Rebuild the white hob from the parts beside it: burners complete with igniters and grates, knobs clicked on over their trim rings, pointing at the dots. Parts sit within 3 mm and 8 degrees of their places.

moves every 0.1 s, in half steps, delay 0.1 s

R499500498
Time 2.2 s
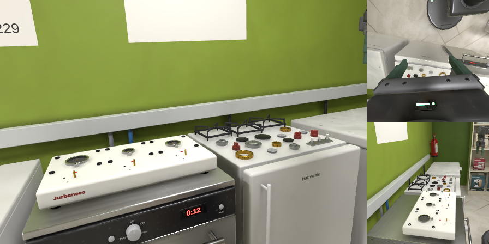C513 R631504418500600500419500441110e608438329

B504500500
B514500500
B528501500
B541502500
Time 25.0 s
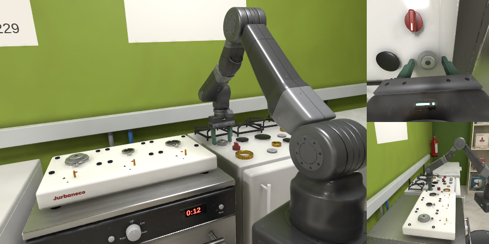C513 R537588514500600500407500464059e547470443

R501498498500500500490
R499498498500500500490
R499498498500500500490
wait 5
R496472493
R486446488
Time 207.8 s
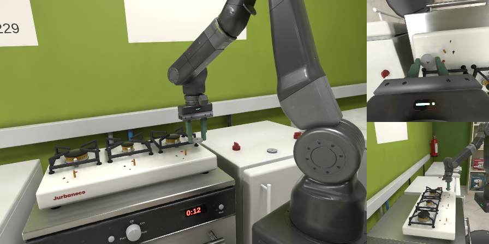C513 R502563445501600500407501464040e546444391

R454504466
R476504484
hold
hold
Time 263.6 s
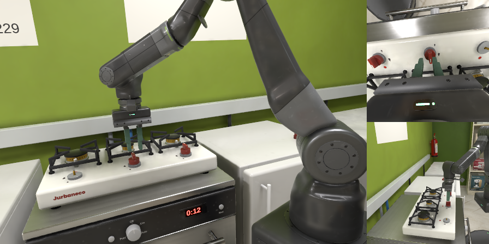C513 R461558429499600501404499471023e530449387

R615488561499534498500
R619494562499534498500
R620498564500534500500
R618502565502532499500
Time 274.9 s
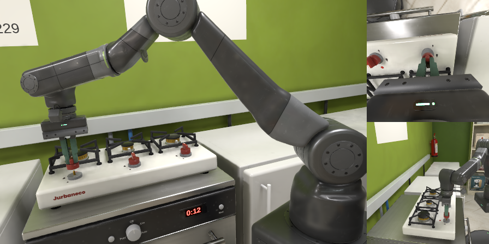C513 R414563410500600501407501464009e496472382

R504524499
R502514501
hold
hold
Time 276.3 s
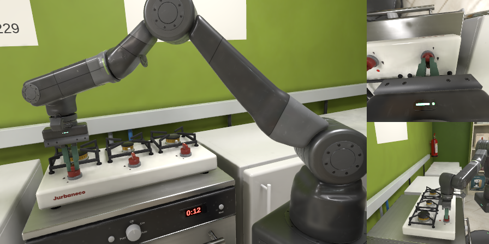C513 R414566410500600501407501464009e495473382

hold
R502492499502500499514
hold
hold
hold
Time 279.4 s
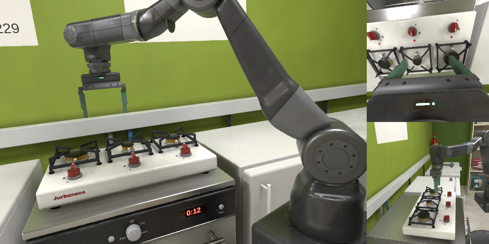C513 R434532436500600500406500465110e514458391

done
